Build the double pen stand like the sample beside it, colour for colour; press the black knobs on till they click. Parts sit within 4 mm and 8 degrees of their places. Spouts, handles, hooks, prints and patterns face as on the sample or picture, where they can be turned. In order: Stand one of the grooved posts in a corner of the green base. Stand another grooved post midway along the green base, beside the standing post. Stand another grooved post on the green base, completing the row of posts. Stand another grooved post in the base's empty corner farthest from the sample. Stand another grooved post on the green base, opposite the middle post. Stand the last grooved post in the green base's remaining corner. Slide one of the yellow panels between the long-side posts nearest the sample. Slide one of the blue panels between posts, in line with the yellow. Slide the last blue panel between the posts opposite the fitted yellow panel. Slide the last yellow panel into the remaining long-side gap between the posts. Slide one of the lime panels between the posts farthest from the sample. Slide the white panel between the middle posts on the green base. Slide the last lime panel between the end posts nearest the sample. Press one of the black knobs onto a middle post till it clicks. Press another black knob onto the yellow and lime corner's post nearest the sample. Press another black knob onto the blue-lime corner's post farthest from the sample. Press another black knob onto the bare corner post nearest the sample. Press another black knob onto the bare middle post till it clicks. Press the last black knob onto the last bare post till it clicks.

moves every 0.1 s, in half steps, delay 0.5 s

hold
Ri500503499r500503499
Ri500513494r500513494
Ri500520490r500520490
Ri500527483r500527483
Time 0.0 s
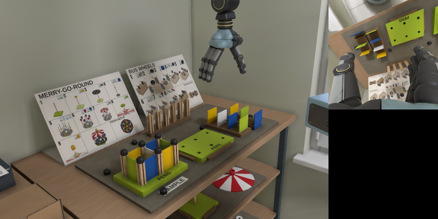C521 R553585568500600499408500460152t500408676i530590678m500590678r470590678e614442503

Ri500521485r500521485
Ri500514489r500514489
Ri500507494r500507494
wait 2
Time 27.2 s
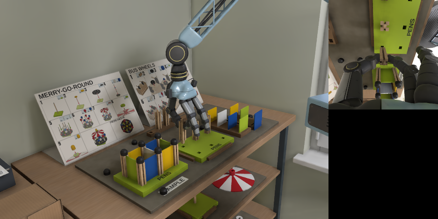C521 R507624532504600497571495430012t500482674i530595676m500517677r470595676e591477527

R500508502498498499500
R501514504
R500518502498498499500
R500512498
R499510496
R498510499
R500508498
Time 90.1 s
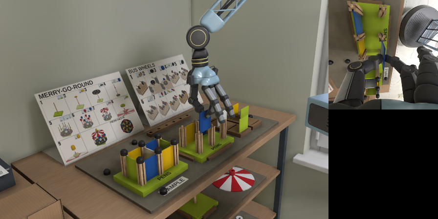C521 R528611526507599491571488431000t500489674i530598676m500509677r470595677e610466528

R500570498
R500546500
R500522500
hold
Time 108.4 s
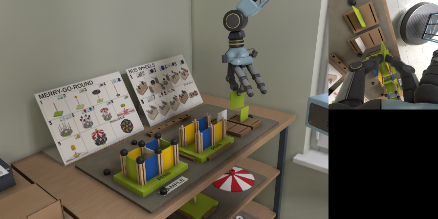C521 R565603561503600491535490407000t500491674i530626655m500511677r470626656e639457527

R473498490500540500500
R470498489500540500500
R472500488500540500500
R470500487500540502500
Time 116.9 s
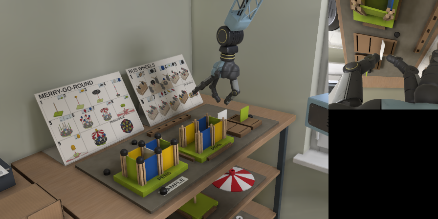C521 R554618581491599506420490559017t500479676i530625656m500519678r470625656e601459517

R500516500
hold
hold
hold
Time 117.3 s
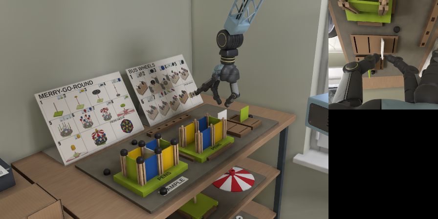C521 R556623583493600507429490570017t500479676i530625656m500519678r470625656e598462518

hold
R495518497
R490536494t500504500m500497500
R492544494m500496500
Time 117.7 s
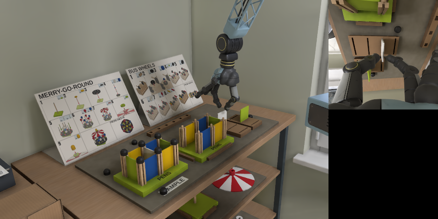C521 R556626583493600506430491571017t500479676i530625656m500519678r470625656e597464520

R497538497t500504500m500496500
R502524500t500504500m500496500
R502512500t500504500m500496500
R500504500t500504500m500496500
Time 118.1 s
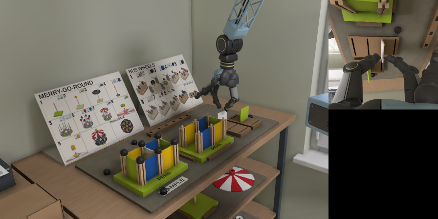C521 R555628583493600506430491570017t500479676i530625656m500519678r470625656e596465520

Rt500504500m500496500
R500500500t500504500m500495500
Rt500501500i500499501m500499500
Rt500512494i500496504m500481490r500496504
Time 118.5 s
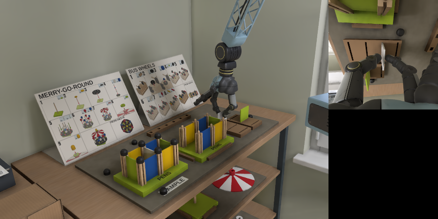C521 R554635582493600506430491570009t500483676i530625656m500515678r470625656e594470523

Rt500524487i500493506m500463477r500493506
Rt500532480i500493506m500453465r500493506
Ri500492506m500454467r500492506
Rt500530482i500492506r500492506
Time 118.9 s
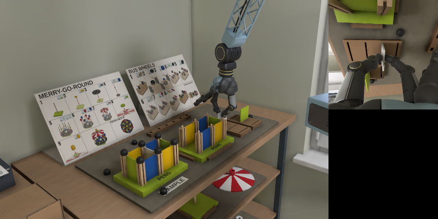C521 R554635582493600507430490570001t500487676i530625656m500511679r470625656e594470523

Ri500492506m500454467r500492506
Ri500492505r500492505
Ri500492505r500492505
Ri500492505r500492505
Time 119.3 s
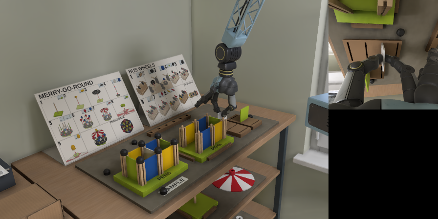C521 R554635582493600507430490570000t500489675i530619662m500509677r470619662e594470523

Ri500508494r500508494
Ri500518487r500519486
Ri500518486
Ri500513489r500513490
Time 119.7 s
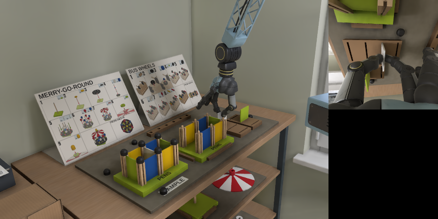C521 R554635582493600507430490570000t500489674i530608670m500509677r470608669e594470523

hold
hold
hold
hold
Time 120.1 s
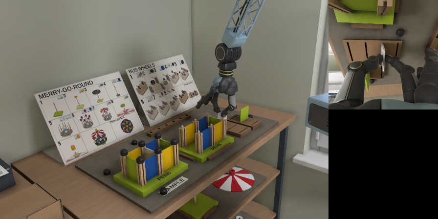C521 R554635582493600507430490570000t500489674i530617663m500509677r470618663e594470523

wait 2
R500480500
R500458500
R500424498500502500500
R499400494500506500500
R493388487500514500500
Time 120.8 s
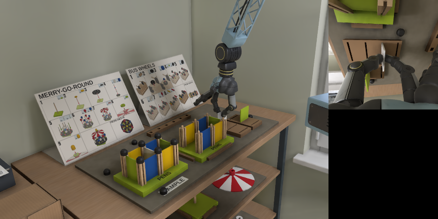C521 R554635582493600507430490570000t500489674i530626655m500509677r470626656e594470523

R488392478500524500500
R482416469500532498500
R477444465500536498500
R476474463500540500500
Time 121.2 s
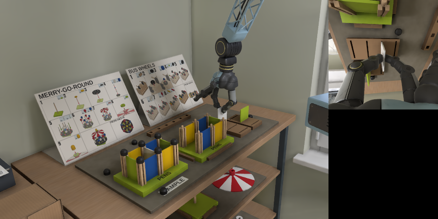C521 R554630582493600507430490570000t500489674i530626655m500509677r470626656e595465520

R477490465500540500500
R479498464500540500500
R476500463500540500500
R476502463500540500500
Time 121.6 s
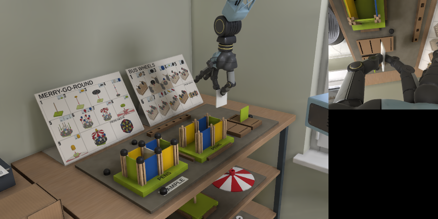C521 R552606578494599508442490581000t500489674i530626655m500509677r470626656e597451506

R478500462500538500500
R479500464500538500500
R478500462500538500500
R476500463500540498500
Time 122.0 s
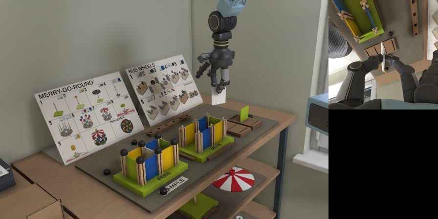C521 R548602572496599509464490593000t500489674i530626655m500509677r470626656e590449496

R476500463500540498500
R477500465500540500500
R479500464500540500500
R479498464500538500500
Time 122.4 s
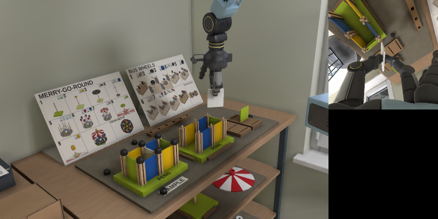C521 R543603563499599510495490599000t500489674i530626655m500509677r470626656e583448488

R476498463500538500500
R479500464500538500500
R479500464500538500500
R482500469500534500500
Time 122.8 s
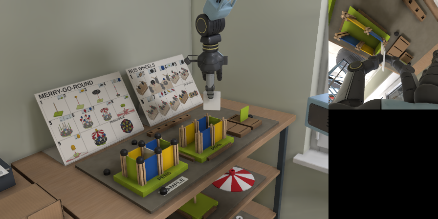C521 R538603556502599510520490597000t500489674i530626655m500509677r470626656e576449480

R483500473500528500500
R489500480500520500500
R493500487500514500500
R497506495
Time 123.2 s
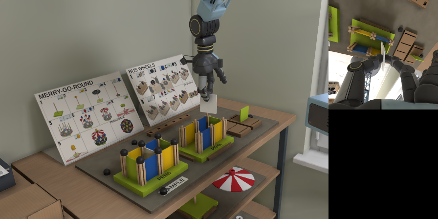C521 R533602548505600509550490586000t500489674i530626655m500509677r470626656e570450472

R500510498498502500500
R500512500
R500508500
R500506500
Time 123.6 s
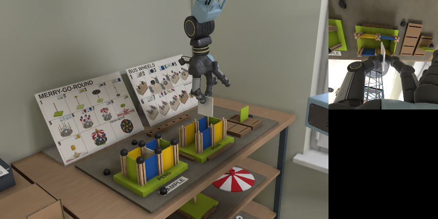C521 R530603542507599507567490574000t500489674i530626655m500509677r470626656e566452466

hold
hold
R502500500500502502500
hold
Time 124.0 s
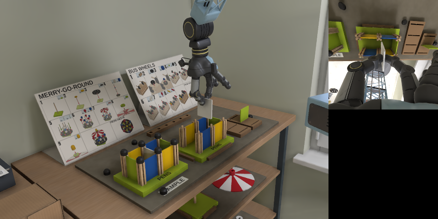C521 R529604541507600506569491572000t500489674i530626655m500509677r470626656e565453466

hold
R500500500
hold
hold
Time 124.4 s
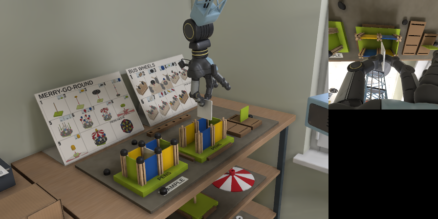C521 R529605541507600506569491572000t500489674i530626655m500509677r470626656e564453467

R492508494501502496500
R486518487502504491500
R487520489
R493516496
R502510501
R502510501
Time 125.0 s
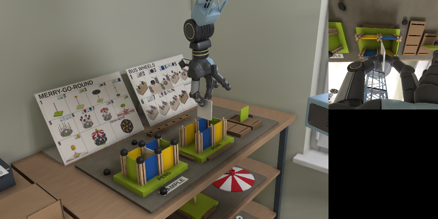C521 R529605541506600507570491571000t500489674i530626655m500509677r470626656e565453467

R500510500
R500512500
hold
hold
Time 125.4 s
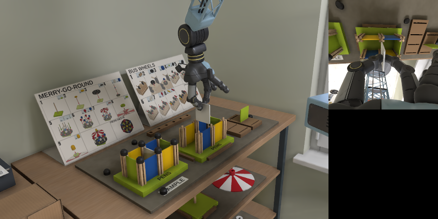C521 R527609540510599507571487570000t500489674i530626655m500509677r470626656e560457465

hold
R502500500
hold
hold
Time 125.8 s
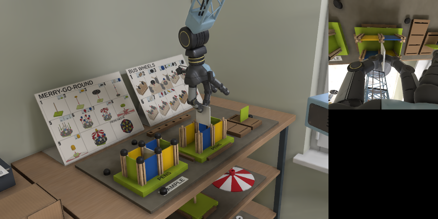C521 R527611540510599507571488570000t500489674i530626655m500509677r470626656e559458466

R500520500
R502546500
R502574501500498500500
R500584502
R502570500500498500500
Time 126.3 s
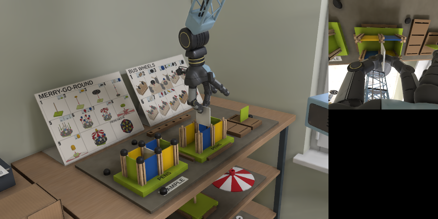C521 R527611540510599507571488570000t500489674i530626655m500509677r470626656e559458466

R502546500
R500522500
hold
R500502500
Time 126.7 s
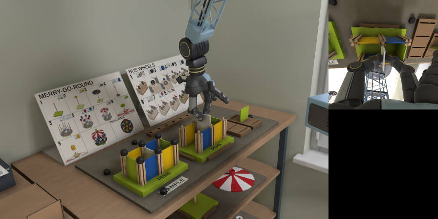C521 R527620540510599507570488570000t500489674i530626655m500509677r470626656e556463469

hold
hold
R500500500t500516492m500474486
Rt500501500m500499500
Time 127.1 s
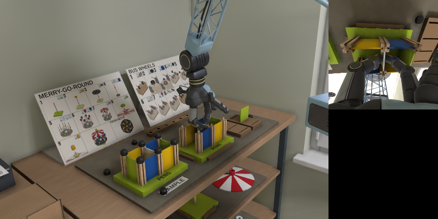C521 R527631540510599507570488571000t500490674i530626655m500509677r470626656e552469473

Rt500499500m500500501
Rm500500499
R502500501t500499500m500499499
Rm500500499
Rt500496499m500502499
Rm500503499
R500498500t500499499m500500499
R500488500t500496501i500500501m500504501r500499500
R500474500t500495501i500499501m500505501r500499501
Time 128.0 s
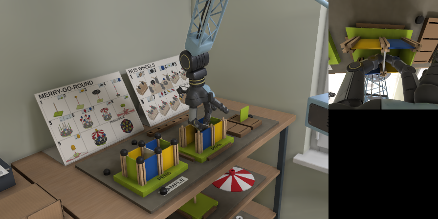C521 R527631540510599507570488571002t500487675i530626655m500512678r470626656e552469473

R500456500e512476481
R502446500t500496501i500499501e517468477
R507452504500494500500e522470488
R518468514500486500500e524476504
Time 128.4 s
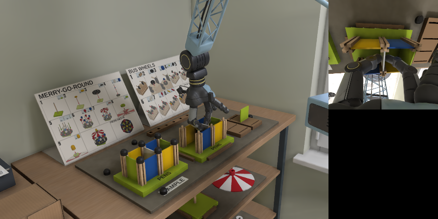C521 R528631540510599507570488571006t500485674i530626655m500514677r470626656e552469473

R530484528500476500500
R538494538500470500500m500501500
R544498543498464500500
R546500544498462500500
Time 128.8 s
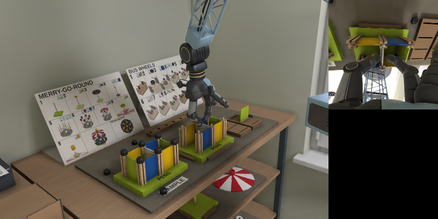C521 R527623540510599507570488571015t500480675i530625656m500519678r470625656e554464469

R548500544500462500500
R548500544500462500500
R546500544500462500500
R549500545498462500500
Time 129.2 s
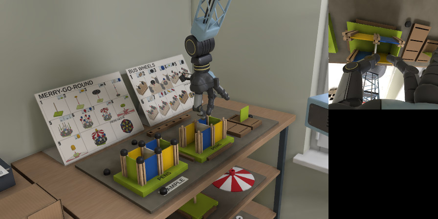C521 R533618545509599509558488580017t500479675i530625656m500519678r470625657e560460473

R548500544499462502500
R548498544500462502500
R548498544500462500500
R546500544500462500500
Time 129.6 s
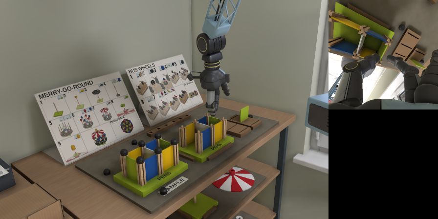C521 R542618554506599510534488593018t500479675i530625656m500520678r470625657e569457484

R547500546498462500500
R549500545498462500500
R548500544498462500500
R546500544500462500500
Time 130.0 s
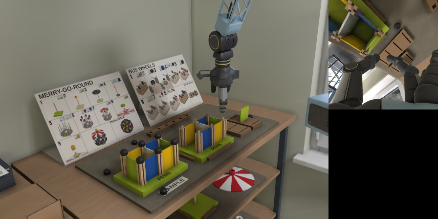C521 R552619563502599511507489599018t500479675i530625656m500520678r470625657e579455495

R548500544500464500500
R548500544498464500500
R546500544498462500500
R546500544498464500500
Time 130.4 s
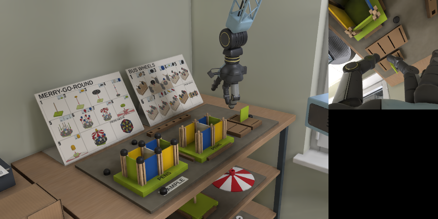C521 R562618572499599510479490597018t500479675i530625656m500520678r470625657e591454505

R540500537500468500500
R535502532500472500500
R525514525500480500500
R517530516500486500500
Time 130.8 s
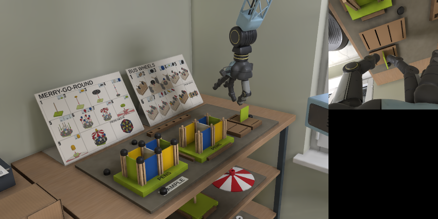C521 R571618581496600509454490588018t500479675i530625656m500520678r470625657e604455515

R510536508
R503530503
R502520500500500502500
R500508500
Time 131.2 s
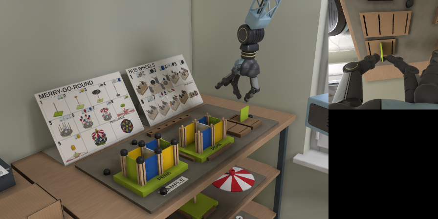C521 R579618589494600507434490574018t500479675i530625656m500520678r470625657e615457522

R500502500500500500500
hold
hold
R502500500
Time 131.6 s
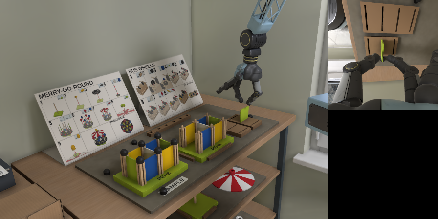C521 R582625591494600507429491570018t500479675i530625656m500520678r470625657e617462527

hold
hold
R500518502
R503536503500502500500t500503500m500496500
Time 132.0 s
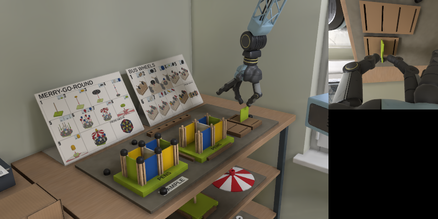C521 R582626591493600507429490570018t500479675i530625656m500520678r470625657e617462527

R502544501t500504500
R500536502m500496500
R502524500t500504500m500496500
R500512500t500504500m500496500
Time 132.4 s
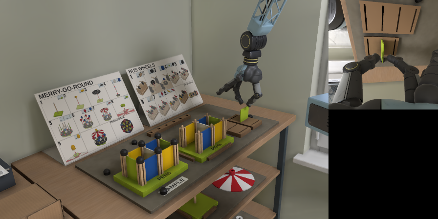C521 R582626591493600507429490570018t500479675i530625656m500520678r470625657e617462527

R500504500m500496500
Rt500504500m500496500
Rt500504500m500496500
Rm500495500
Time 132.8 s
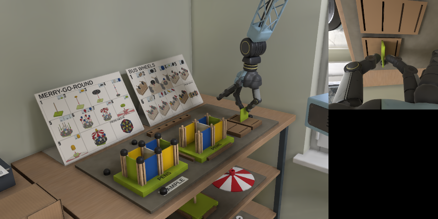C521 R582633592493600507430491570011t500482675i530625656m500516678r470625657e616467531

Rt500510495i500496503m500482491r500498502
Rt500522488i500493506m500465478r500494505
Rt500531480i500493506m500453465r500492507
Rt500530481i500492506m500455466r500492506
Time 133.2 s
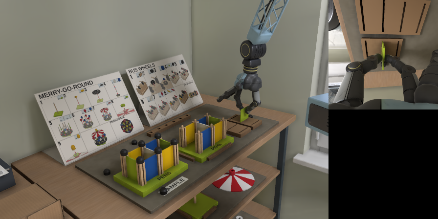C521 R582635592493600507430490570004t500485675i530625656m500512678r470625657e615469532

Rt500530482i500492506m500454467r500492506
Ri500492506r500492506
Ri500492505r500492505
Ri500492505r500492505
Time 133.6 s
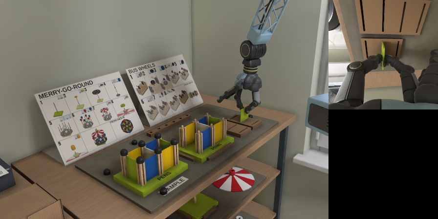C521 R582635592493600507430490570000t500488675i530622659m500509677r470623659e615469532

Ri500492505r500493504
Ri500494504r500495503
Ri500491504r500491504
Ri500489505r500489505
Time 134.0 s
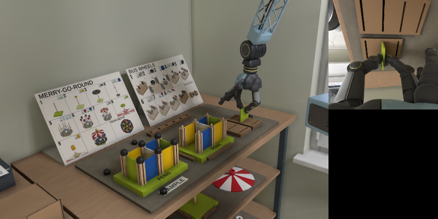C521 R582635592493600507430490570000t500489674i530612667m500509677r470613667e616469532

Ri500484507r500483507
Ri500484506r500484506
Rr500486504
Ri500492502r500490502
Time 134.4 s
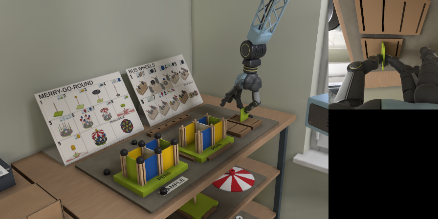C521 R582635592493600507430490570000t500489674i530604672m500509677r470605672e616469532

Ri500493501r500491501
Ri500494500r500491501
hold
hold
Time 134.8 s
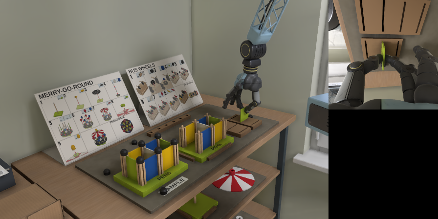C521 R582635592493600507430490570000t500489674i530586680m500509677r470587679e616469532

R500482500
R500462500
R500430498
R497408495500498500500
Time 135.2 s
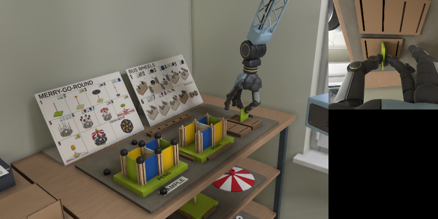C521 R582635592493600507430490570000t500489674i530577682m500509677r470576681e616469532

R486394485500490500500
R475398473498482500500
R459416461498474499500
R450438451498466499500
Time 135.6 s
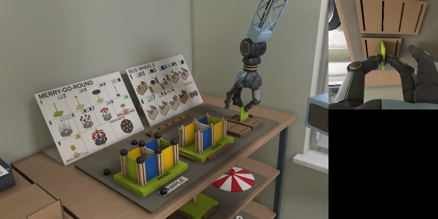C521 R582632592493600507430490570000t500489674i530575681m500509677r470571682e616466530

R442466442500462500500
R442484442500462500500
R442498442498462500500
R441500445498462500500
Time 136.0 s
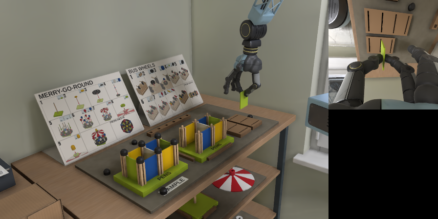C521 R580612589492599507425490565000t500489674i530575681m500509677r470571682e620453520

R442500442500462500500
R442500442500462500500
R442500442498462500500
R442500442498462500500
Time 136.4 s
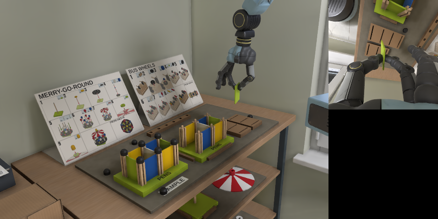C521 R569603578491600505411490544000t500489674i530575681m500509677r470571682e620447513

R442500442500462500500
R442500441500462500500
R442500442498462500500
R445500444498462500500
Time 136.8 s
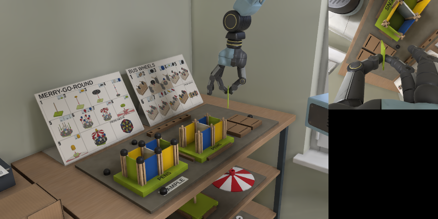C521 R557603566491600502402490519000t500489674i530575681m500509677r470571682e617447511

R443500444500462500500
R442500442500462500500
R440500441500462500500
R443500444500462500500
